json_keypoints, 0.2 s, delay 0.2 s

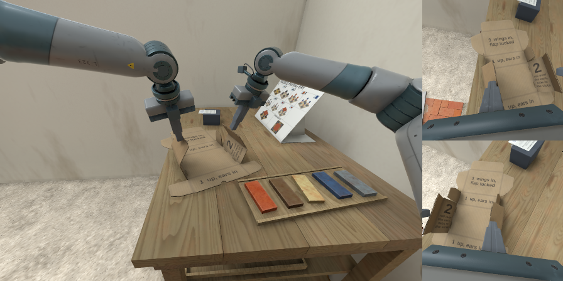R 694 -185 145, 31 25 -92, 32 -94 -15, 0. L 633 32 144, 40 -6 -92, 20 -97 15, 0. Base. Head -8 28. Camera 145 -14 389, 87 -12 -48, -14 -99 0
{"right": {"points": [656.3, -215.2, 255.2, 690.5, -175.3, 146.9, 696.9, -194.0, 143.8]}, "left": {"points": [585.6, 39.2, 253.6, 635.4, 22.6, 145.2, 631.4, 42.0, 142.3]}, "base": [0.0, 0.0, 0.000], "head": [-0.141, 0.496]}

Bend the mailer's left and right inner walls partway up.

{"right": {"points": [668.9, -248.6, 265.0, 703.0, -219.8, 153.2, 708.9, -238.8, 151.9]}, "left": {"points": [578.2, 75.2, 263.5, 623.2, 67.5, 152.1, 618.5, 86.9, 150.6]}}
